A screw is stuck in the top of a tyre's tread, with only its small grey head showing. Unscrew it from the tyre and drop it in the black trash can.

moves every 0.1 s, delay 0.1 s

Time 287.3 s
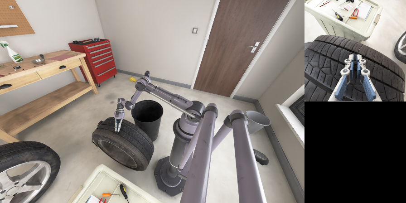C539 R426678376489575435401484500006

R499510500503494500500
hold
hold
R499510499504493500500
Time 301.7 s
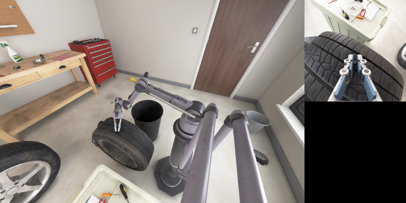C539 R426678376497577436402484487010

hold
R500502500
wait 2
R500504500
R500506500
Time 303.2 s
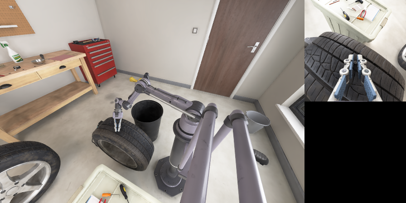C539 R426678376497576435402485486009

hold
hold
hold
hold
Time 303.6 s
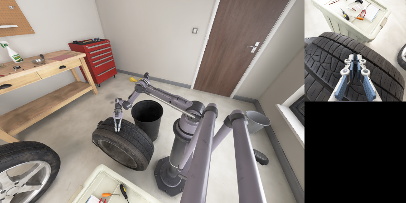C539 R426678376497576435402484487006

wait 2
R499511499502498500500
R499510499503496500500
R500510499503495500500
R500510499503494501500
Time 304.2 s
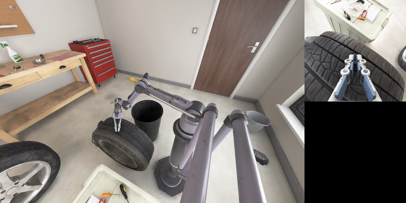C539 R426678376499576435403485483006

R500510499503494500500
R500510499504494500500
hold
hold
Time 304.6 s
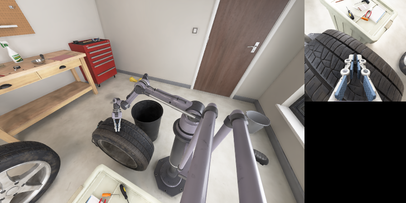C539 R426678376504577437404485476006

R500507500502499500510
R500505500502499500505
R500502500
R500499500501501501496
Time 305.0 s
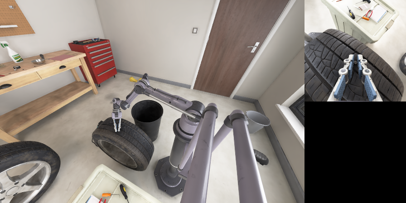C539 R426678376504578437404485475011

R500498500499506502500
R501497501498511503500
R501498500498514504500
R502500500498515505500
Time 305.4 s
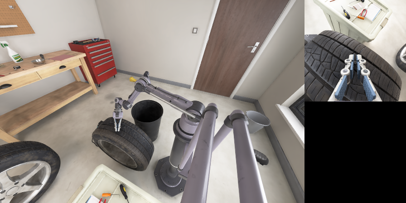C539 R426677376494577436403481486006

R502500500498515505500
R501500500498514504500
R500500500498508503500
hold
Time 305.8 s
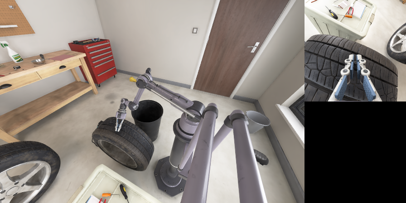C539 R427677376476574437404475508006

R500500500500500500500
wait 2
R500501499
R500502499
R500502499
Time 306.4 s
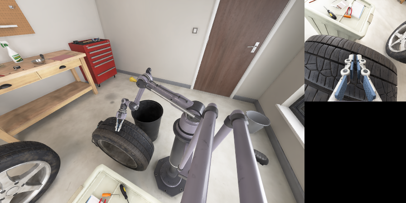C539 R427677376475574437404474508006

R500502500
R500502500
R500503500
hold
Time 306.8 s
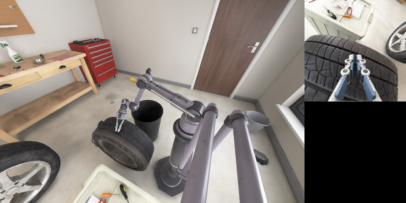C539 R427678376475573437404474508006

hold
R500504500
R499506500
R499508500
R499509500
R499510500
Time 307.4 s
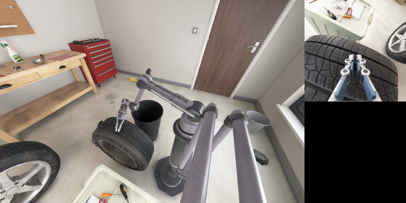C539 R427678376475573436404474508006

hold
hold
R499511499502500499494
hold
hold
